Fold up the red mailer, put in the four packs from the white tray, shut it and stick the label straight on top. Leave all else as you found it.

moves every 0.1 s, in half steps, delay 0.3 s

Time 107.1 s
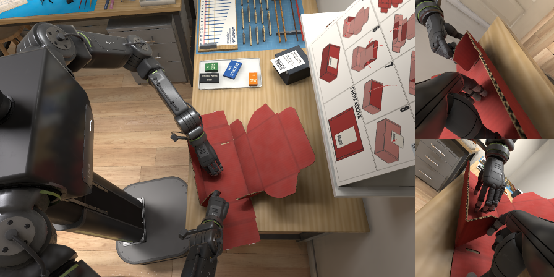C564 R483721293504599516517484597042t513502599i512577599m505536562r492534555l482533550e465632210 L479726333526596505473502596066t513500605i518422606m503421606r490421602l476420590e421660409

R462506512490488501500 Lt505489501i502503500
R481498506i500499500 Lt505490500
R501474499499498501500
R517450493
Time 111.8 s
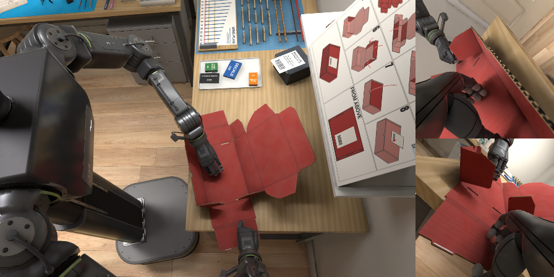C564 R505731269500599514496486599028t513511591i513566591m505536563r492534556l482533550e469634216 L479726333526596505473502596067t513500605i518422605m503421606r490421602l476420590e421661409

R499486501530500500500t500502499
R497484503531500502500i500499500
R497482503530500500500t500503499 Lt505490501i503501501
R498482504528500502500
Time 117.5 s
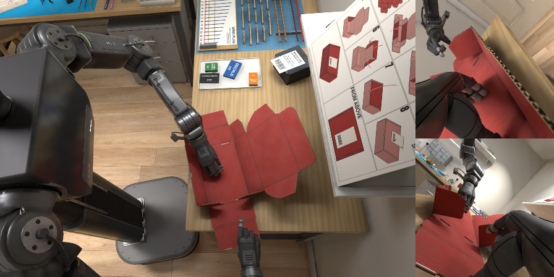C564 R505718270498582558497442582059t513489603i513586605m505536563r492534556l482533550e447657214 L479726333526596506473501596066t512500605i518421605m503421606r490421602l476420590e421661409

R494492532508500501500 Lt505492500
R492482534514500501500t501505502
R492470534516500500500t502509503
R491462532t503512505
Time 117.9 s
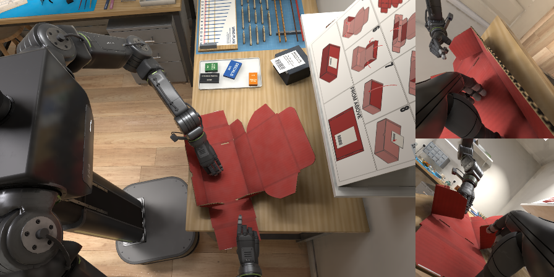C564 R504719273498579561497439579065t511483601i513586605m505536563r492534556l482533550e448659217 L479726333526596506473501596066t512500605i518421605m503421606r490421602l476420590e421661409

R492458536t504514506 Lt506491501
R493454538501500501500t504513505
R493452543497500503500t504513505 Li503499501
R491450548493500501500t503510503
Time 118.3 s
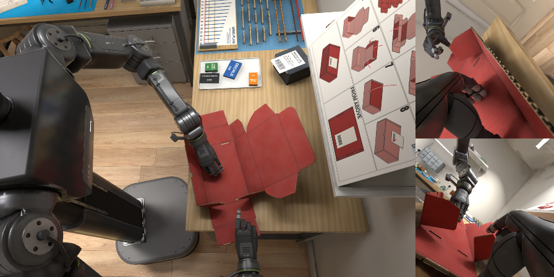C564 R503713277499576565497435576066t510483601i513586605m505536563r492534556l482533550e446660216 L479726333526596505473502596067t512501604i517422605m503421606r490421602l476420590e421661409

R490450552490500501500
R488452556486500499500t500503501
R488458559486500499500t500501500
R488464562486500499500t499500500
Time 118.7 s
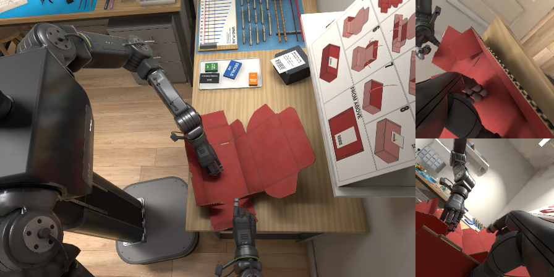C564 R501705285498578563497437578054t515495605i513586605m505536563r492534556l482533550e445657212 L479726333526596505473502596066t512500605i518421606m503421606r490421602l476420590e421661409

R487470567487500501500t500499500 Li503500500
R486478569487500501500
R488480562489500499500t500499500 Li502500499
R494470532489500499500
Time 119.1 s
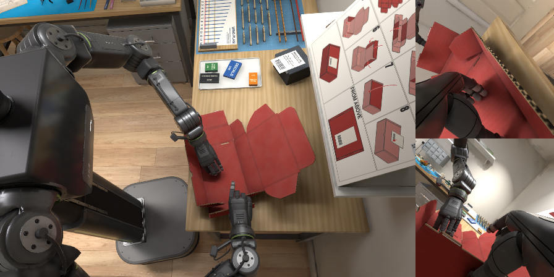C564 R499698295498584555497445583056t514493604i513587605m505536563r492534556l482533550e447653209 L479726333526596505473502596066t512500605i518421606m503421606r490421602l476420590e421661409

R500458500489500499500e511476488 L497514503
R501452483485500498500t500501500e507466478 L498492504499498501500t506493501
R495458483478500496500 L501462510496494504500
R483474493469498495500 L506422519492490512500t505495500
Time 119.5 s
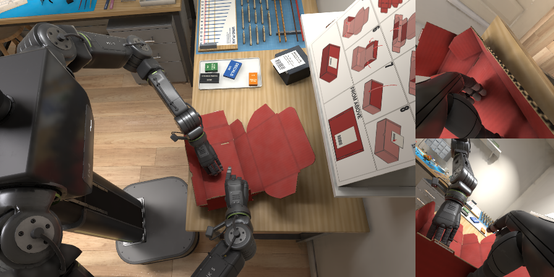C564 R497693304499588548497452588059t513490603i513587604m505536563r492534556l482533550e452650211 L479726333526596506473501596066t513500605i518421605m503421606r490421602l476420590e421661409

R471490504464498492500t499500500 L508396533493486522500t498503500i499501501
R467502511460498490500t499499500 L509396543491480526500t495506499i498500500
R467506514460498490500 L509412553491474526500m500501500
R467508514460498490500t500499500 L509442564491468524500i499500500
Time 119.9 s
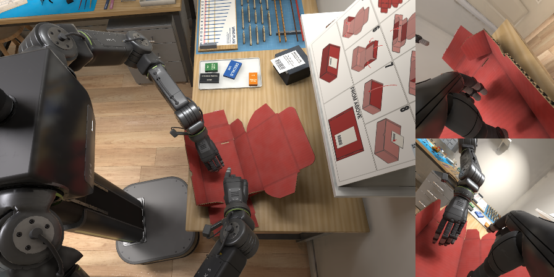C564 R497687301500594534495466594058t513491603i513587604m505536563r492534556l482533550e454644207 L480718335521598505468502595060t518493605i520421605m503421606r490421602l476420590e421658412

R471506512462500491500 L507470571490464519500t499502500
R480504507475500493500 L507488574490460516500
R490500504488500495500 L505496575491460514500
L504498574491458514500
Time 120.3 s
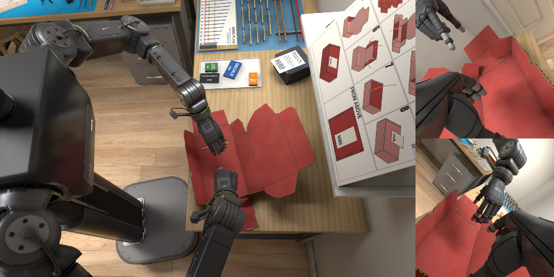C564 R491689302506599510493490599059t512490603i513587604m505536563r492534556l482533550e459640208 L481704345505600501453501588065t513499604i518421605m503421606r490421602l476420590e421650419

L504498574492460512500
L507498574492460512500
L505500575493460514500
L505500575492458515500
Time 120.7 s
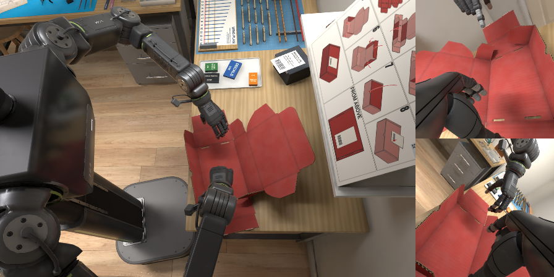C564 R489689303509600502493499600060t512490603i513587604m505536563r492534556l482533550e461640211 L482703358496600495432501573066t513500605i518421605m503421606r490421602l476420590e415645425

L503500570492462512500
R497500500 L501498547495474507500
hold
hold
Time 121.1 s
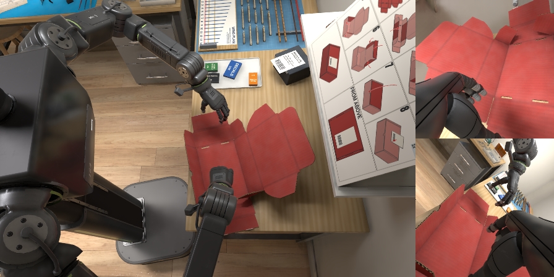C564 R490689303509600502493499600060t512490603i513587604m505536563r492534556l482533550e461640211 L483703372490599488416497554066t513500605i518421605m503421606r490421602l476420590e409641429

hold
hold
hold
hold
R496500498 L497500497
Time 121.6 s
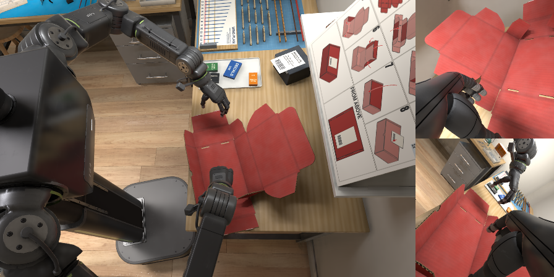C564 R489689303509600502493499600060t512490603i513587604m505536563r492534556l482533550e461640211 L484703376489598486412496547066t513500605i518421605m503421606r490421602l476420590e407638431

hold
hold
R497498497
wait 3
Lt499501500i499498500m500506499r500502500
Lt500504500i498495500m501523491r500518497l501508503
